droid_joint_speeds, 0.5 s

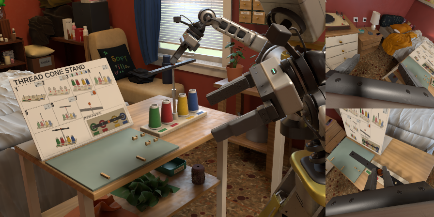R joints 117 110 -89 111 -89 79 -1, 361 -519 1065, 63 2 -78, 4 -100 0, 17. L joints -14 65 83 139 -85 96 31, 299 381 1184, 88 -9 -46, -3 -99 12, 110. Torso joints 377. Base. Camera 371 958 1407, 2 -94 -34, -100 -1 -4

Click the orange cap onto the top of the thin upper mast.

[0.00, 0.01, -0.01, 0.00, 0.00, -0.01, -0.01, 0.66, 0.00, 0.00, 0.00, 0.00, 0.00, 0.00, 0.00, 0.00, 0.000, 0.000, 0.000, 0.000]
